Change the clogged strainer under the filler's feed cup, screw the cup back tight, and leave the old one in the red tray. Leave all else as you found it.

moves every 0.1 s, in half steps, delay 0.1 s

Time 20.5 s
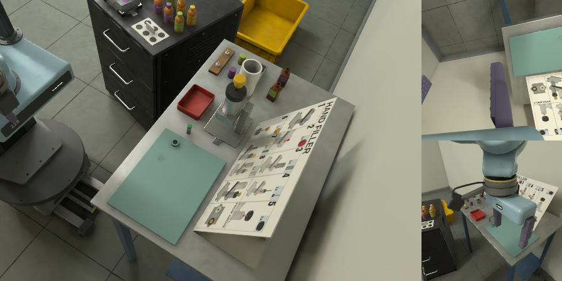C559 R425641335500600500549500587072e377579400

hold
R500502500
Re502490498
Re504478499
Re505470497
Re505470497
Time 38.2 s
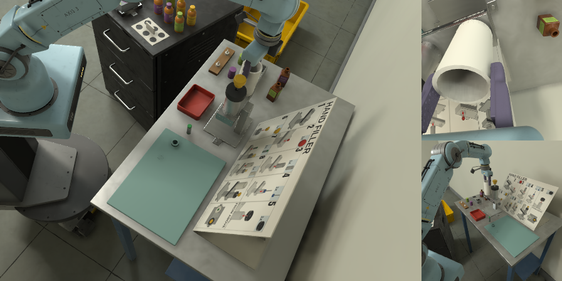C559 R554667412500600500550500587054e473609412

R475500501500390500500
R476500495502390500500
R478500489502388500500
R478500485502388500500
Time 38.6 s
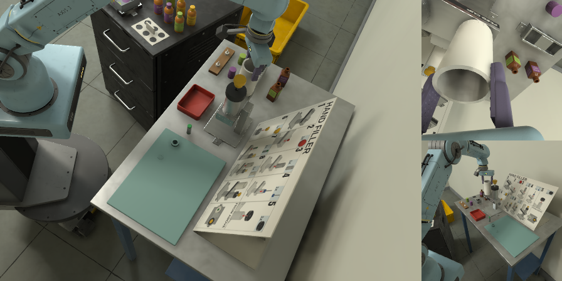C559 R549667413500600500469500595054e469603407

R483500482502390500500
R486500479502392500500
R492500478502396500500
R496500477502400500500
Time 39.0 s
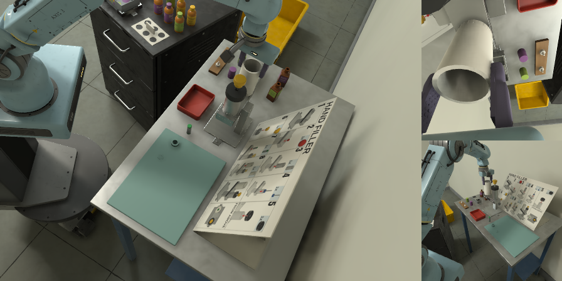C559 R544667409500600500409500541054e465599400

R501500476502398500500
R505500476502398500500
R508500479502400500500
R512500482502402500500
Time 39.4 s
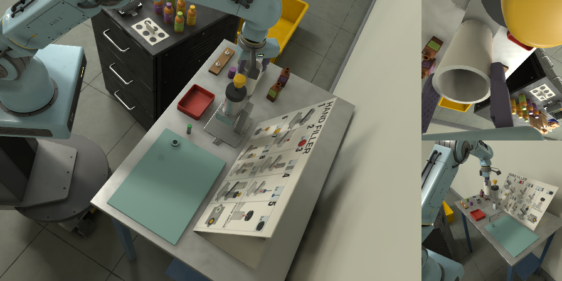C559 R544667404500600500406500467054e465600393

R515502485502408500500e516524462
R515502489502420500500e515524464
R512502492502438500500
R507502497500468500500
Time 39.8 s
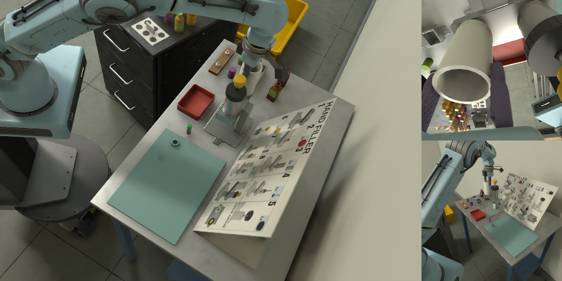C559 R547667401500600500448500415054e468604386

hold
hold
R496502499500512500512
R492502500500530500500
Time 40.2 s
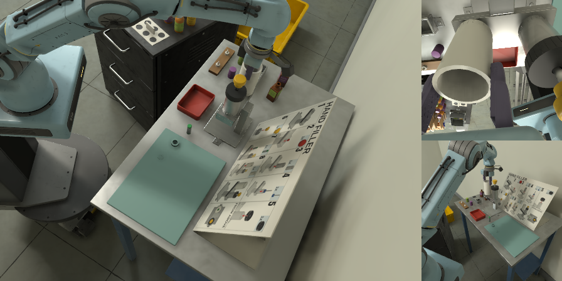C559 R548667400500600500461500408054e469605386

R485500505500558500500
R482498511500582500500
R482498517500592500500
R485500522500598500500
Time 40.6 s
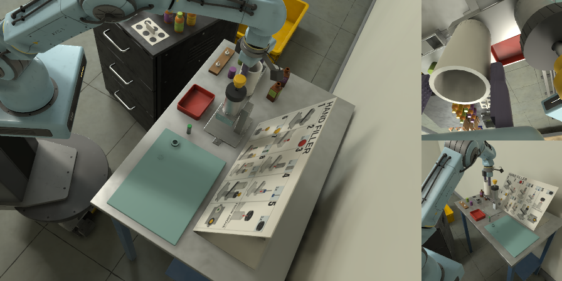C559 R545667401500600500428500431066e466602387

R491500525500598500500
R494500527500602500500
R501500527500604500500
R505498527500602502500
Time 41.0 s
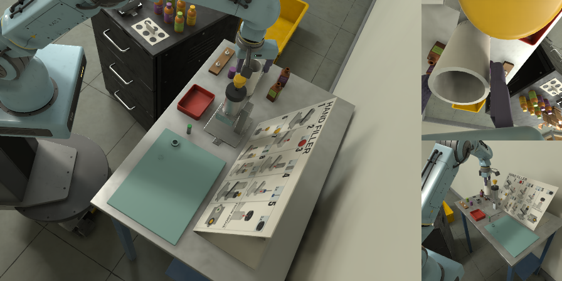C559 R543667406500600501400500498066e464599393

R511500525500604502500
R518500524498606500500
R520500520498608500500
R523500517500608500500
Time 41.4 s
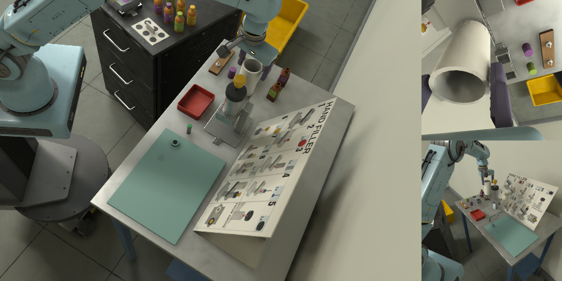C559 R545667412500600500428500569066e466600401

R527502509500608502500
R530502504500610502500
R529500500500606500500
R528500493500608500500
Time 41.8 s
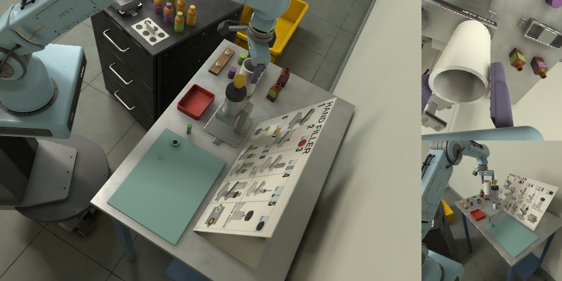C559 R551667414499600500501500600066e470605408

R525500487500608500500
R524502482500608500500
R518500479500606500500
R515502475500608500500
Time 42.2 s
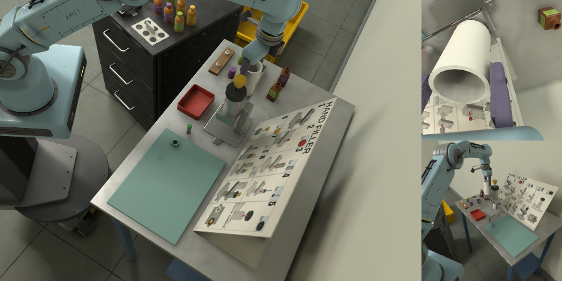C559 R556667412500600500566500575066e475611411

R507500473500606500500
R502500470500608500500
R498500471500608500500
R491500472500608500500
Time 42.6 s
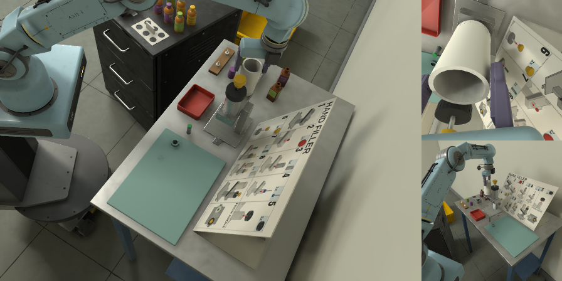C559 R558667406500600500600500493066e477615412

R487500475500608500500
R480500478500610500500
R477500483500606500500
R474500489500608500500
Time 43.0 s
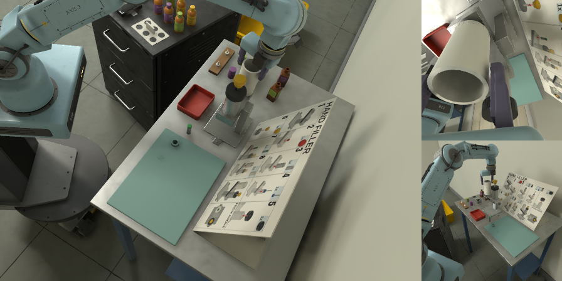C559 R556667400500600500563500423066e476613415

R473500493500608500500e483482525
R472500498500608500500
R473498503500602500500
R479500512500588500500
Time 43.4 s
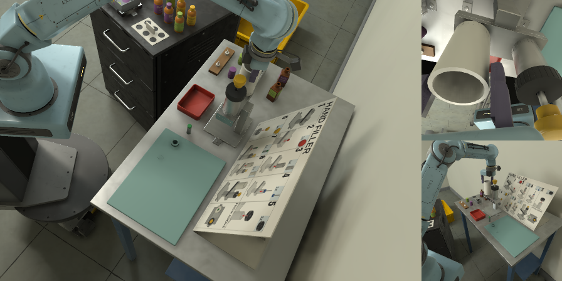C559 R550667398500600500487500401066e472609421

R485500511500568500500
R493500507500534500500
hold
hold
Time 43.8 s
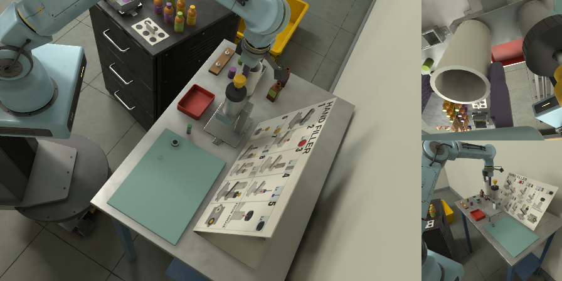C559 R546667401500600501441501419066e470609427

R504500501500494500477
R506500499500482500500
R511500496500452500500
R518500493500422500500
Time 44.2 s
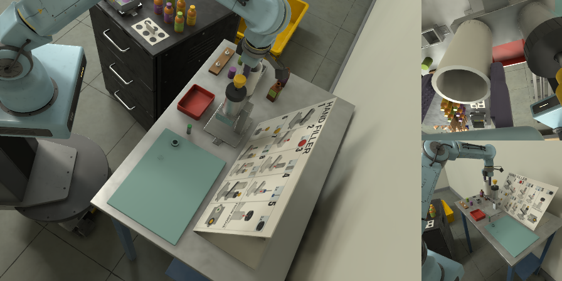C559 R547667400500600501446501416057e470609426

R521500496500402500500
R525500499500394500500
R525500505500390500500
R523500509500388498500
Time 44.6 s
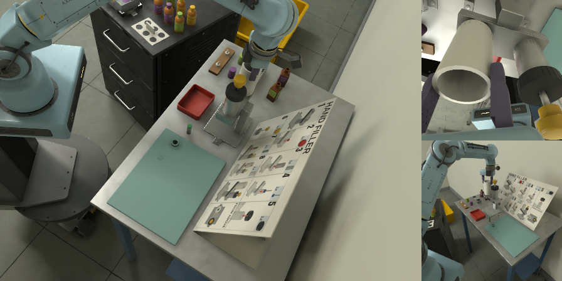C559 R552667400499600501510501400055e473610419

R520500514500392498500
R517500518502392498500
R514500521502390498500
R509500524502390498500
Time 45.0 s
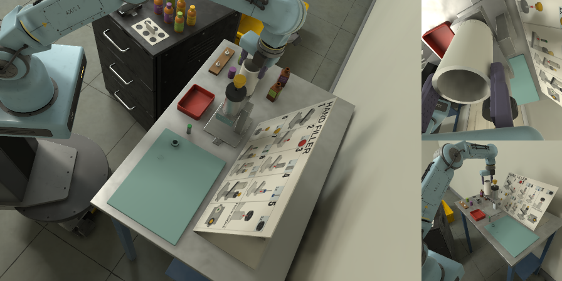C559 R556667402499600500580501440055e476613413

R503500525502390498500
R499500524502388500500
R493500523502390500500
R489500522502390498500
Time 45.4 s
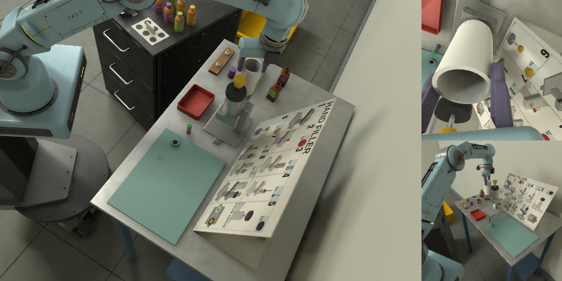C559 R557667408499600500598500518055e476613411

R484500519502392500500
R480500516502392500500
R477500512502388500500
R476500507502390500500
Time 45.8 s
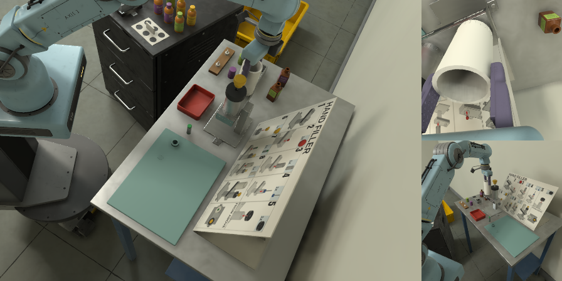C559 R554667412500600500554500584055e473609410

R475500501502390500500
R476500497502392500500
R477500491502392500500
R478500487502390500500
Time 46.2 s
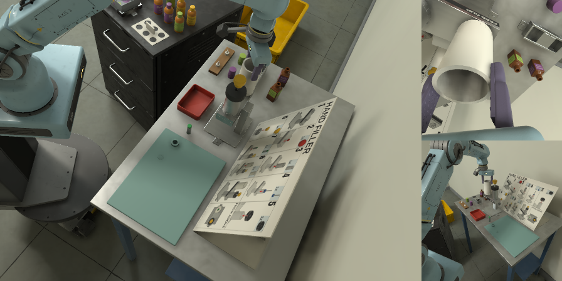C559 R549667413500600500474500597055e469603405

R483500482502394500500
R486500481502396500500
R490500478502396500500
R495500476502396500500
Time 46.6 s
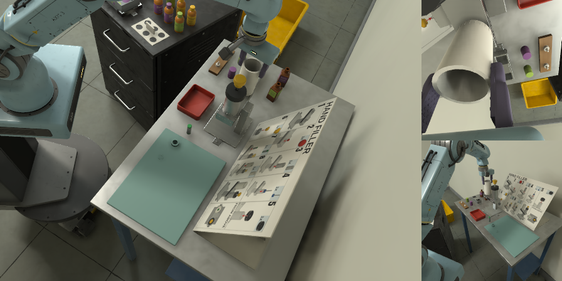C559 R545666410500600500412500547055e465600398

R500500478502400500500
R504498478502400500500
R508496479502400500500
R510494482502404502500e512520462
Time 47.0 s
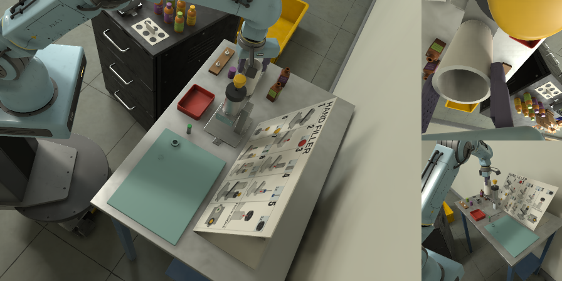C559 R544666404500600500404500472055e465600391

R513492484500408500500e516530450
R512490490502424500500e514528462
R510496492502444500500e512520482
R507500497500472500500e507508495
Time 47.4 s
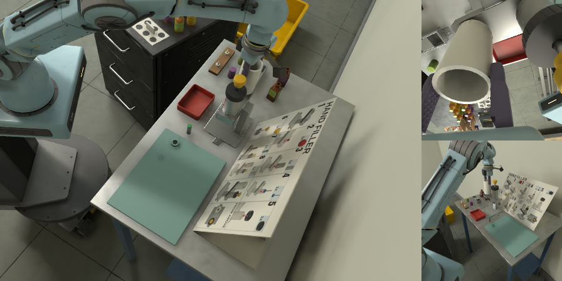C559 R547665401500600500442500419055e468605383

hold
R500500500
R498500500500500500500
hold
R500490500
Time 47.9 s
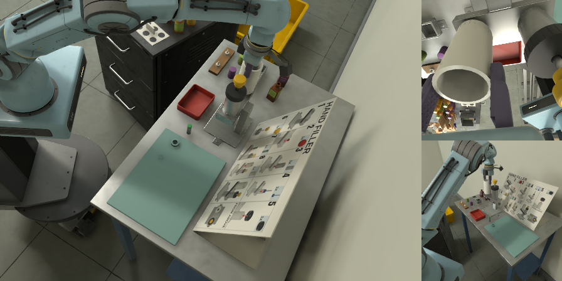C559 R547665401500600500453500412055e468606382

R500470500
R496444499
R489412496
R469402490500502500500e471466504
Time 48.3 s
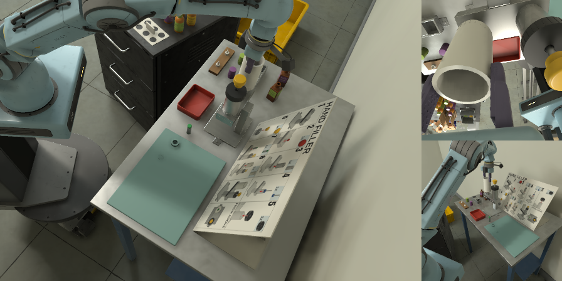C559 R547658400500600500453500412055e467604384

R437412479500506500500e438444483
R407442467500508502500
R393478462500508502500
R391508462500508500500
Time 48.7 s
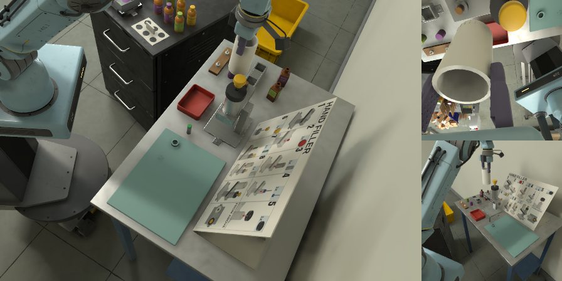C559 R535641396500600500450500414055e454593381

R391528456500510500500
R394544450500512500500
R418564441500512500500
R446580432500512500500
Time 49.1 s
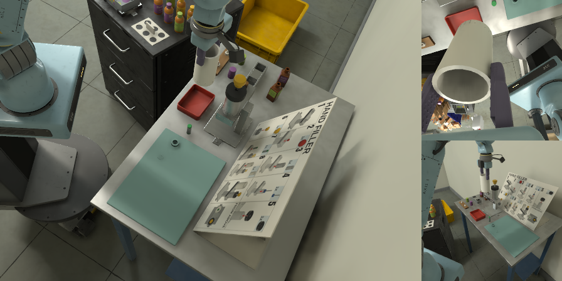C559 R512646387500600499444500417055e432580378

R482592427502512502500
R516596430500512500500
R540600433500512500500
R551596439500508500500
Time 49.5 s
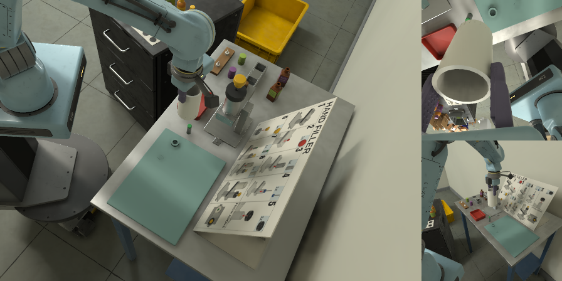C559 R507665371500600500436500423055e432582370

R557596440498508500500
R554596444498508498500
R544584456498506498500
R531572469
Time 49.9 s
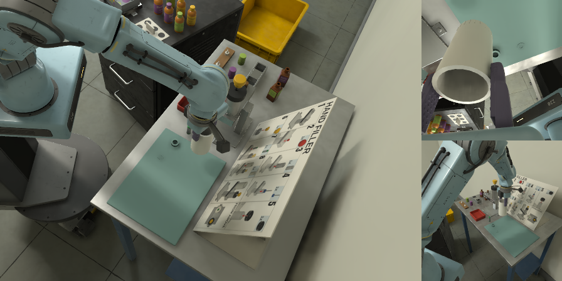C559 R518686358499600500431499427055e446596360

R517556485
R507540495
R502526500
R500518500500502500500
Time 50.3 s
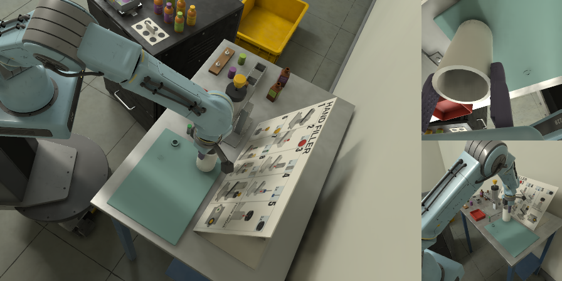C559 R522699354500600499430499428055e453604356

R500508500
hold
hold
R500506500498500502512
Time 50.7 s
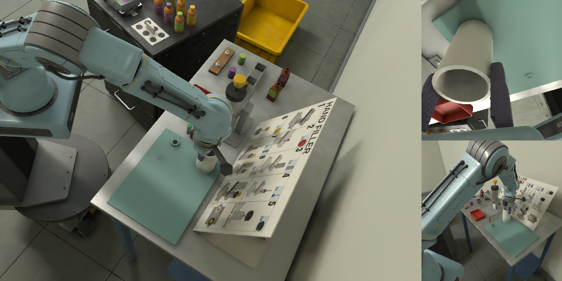C559 R522701354500600500430500429055e453605355

hold
R498506498e500504492
R496498497500500500500e495500493
R496476497e487488502
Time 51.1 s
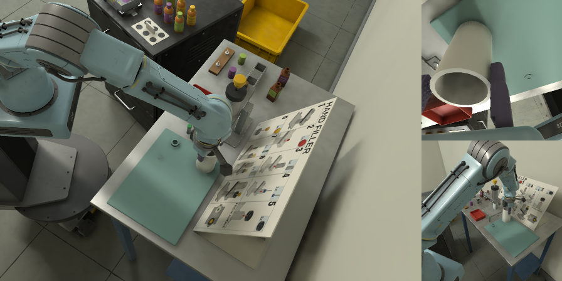C559 R522702354500600499430499429067e454606355

R497450504
R492422519498500498500
R484406538495500495500
R470416567491500492500
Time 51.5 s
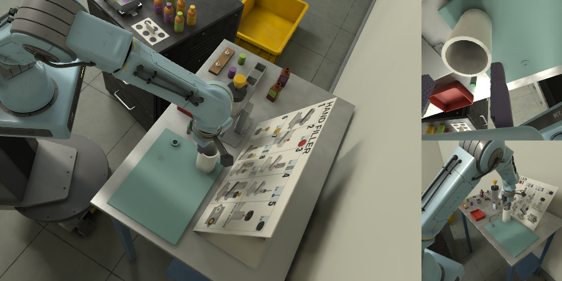C559 R520689356501600498430500429067e449600357

R463438591490500490500
R473454605488500487500
R490462612486500487500
R525466609486500487500
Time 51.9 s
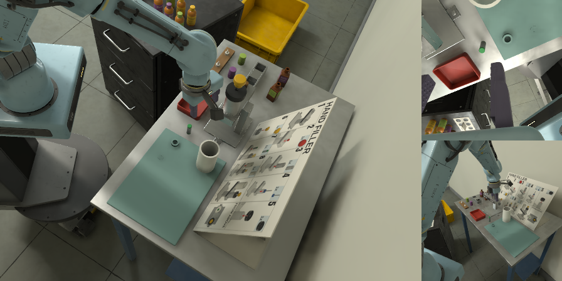C559 R514676376510599490430500429067e439586371

R558470597488500487500
R583474582490500490500
R597480575490498490500
R604500562490500490500
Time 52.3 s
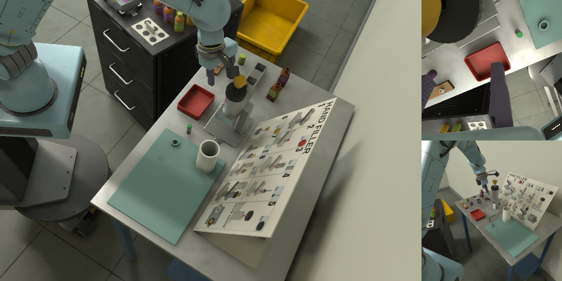C559 R528669396519596481430500429067e445585385

R600522549492500490500
R577548524493500493500
R547562499
R525556489
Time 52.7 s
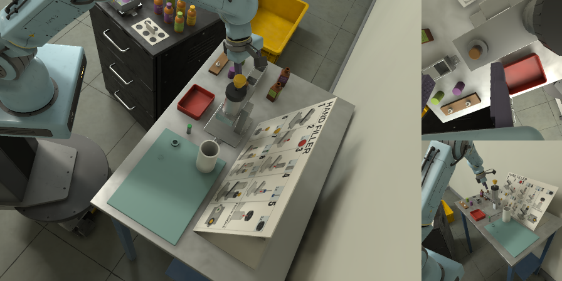C559 R546676405524594476429500429067e461596392

R512540490
R504520493e509510487
R501506496
hold
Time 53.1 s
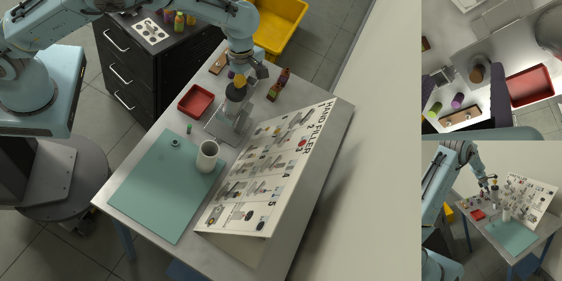C559 R548683403524594476430500429067e466601391

hold
R505500507500498500460
R510500510500500500460
R508502510500500500460
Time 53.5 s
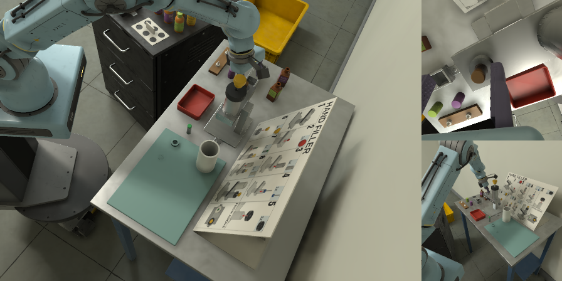C559 R549683404524594476430500429066e466601391

R504502503500500500460
R500500500500500500462
R500500500
hold
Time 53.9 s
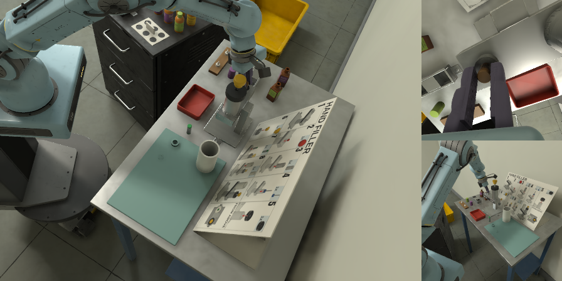C559 R550683405524594476430500429013e467602392

hold
hold
hold
R500480500
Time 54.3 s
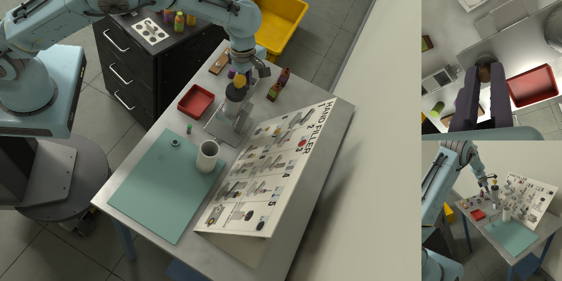C559 R550683405524594476430500429012e467602392

R496456501
R474434507
R446428514
R414452521
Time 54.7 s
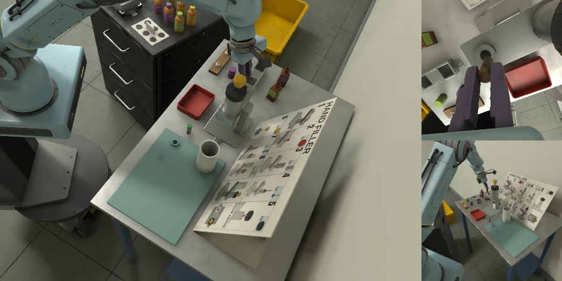C559 R546673406525594476430500429012e463598392

R398492529
R401538527
R416574522
R436602516
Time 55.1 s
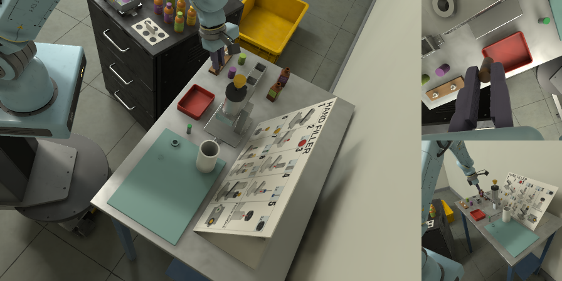C559 R526674411525594476430500429012e449586394

R454612513e531522506
R474606507
R485598503
R495576503
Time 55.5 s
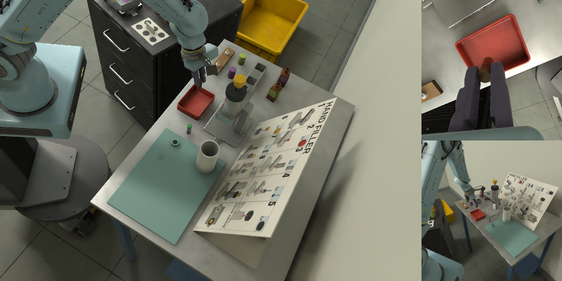C559 R518695413524594476430500429012e455590396

R498550502
R500524500
hold
R500500500
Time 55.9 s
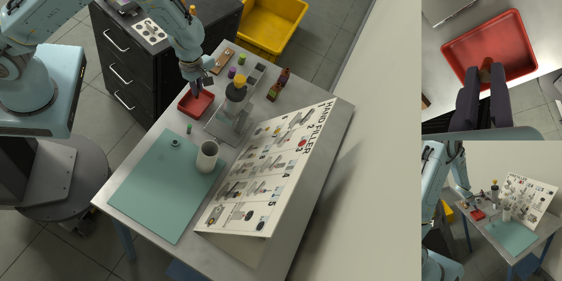C559 R517707414524594476430500429012e461595399

hold
R500502500
R500516500
R500530500
R500534500
R500528500
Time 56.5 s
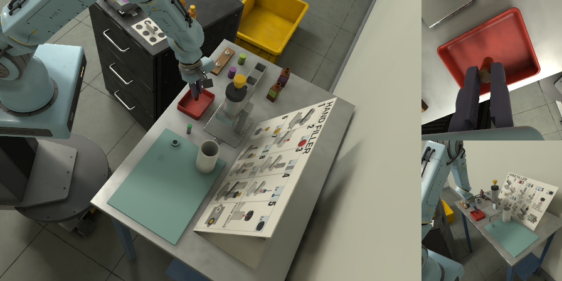C559 R517710414524594476430500429012e463597399

R500522500
R500518500
hold
hold
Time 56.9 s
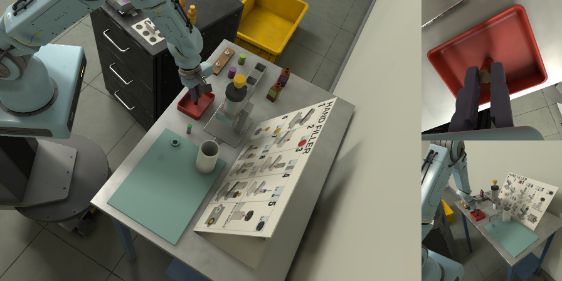C559 R517715414525594476430500429012e466600401

R498508500500500500515
R498508498
R496506497500500502500
R496496497
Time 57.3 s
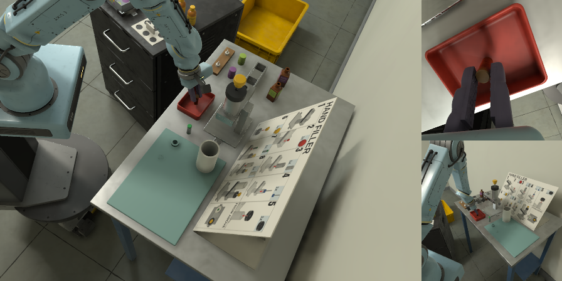C559 R517716414525594476430500429020e466600401

R491478502
R488464500500502500500
R482460466500512500500
R479468424500522500500
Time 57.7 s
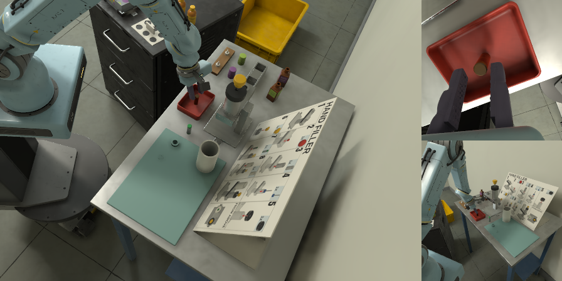C559 R515712413524594476430500429027e463597400

R477484402500528500500
R481498400500528500500
R486504420500522500500
R490502447500514500500e494500470
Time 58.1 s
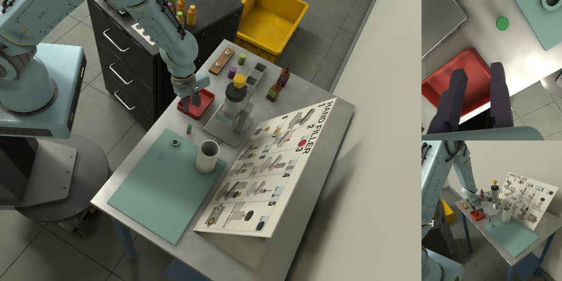C559 R511708395520594472418500443027e457593392

R497500475500508500500
hold
R500500500
hold
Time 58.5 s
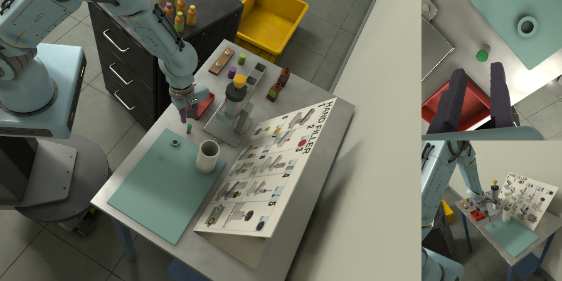C559 R510708387518594471414500449027e456593388

R500502500
R503514496
R506526491
R506530489
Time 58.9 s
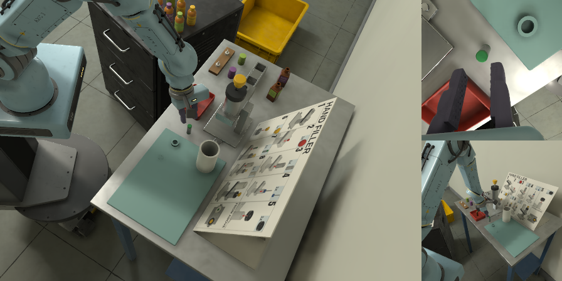C559 R510709387518594471414500449027e457593388

R506526491
R505520495
R503516496
hold
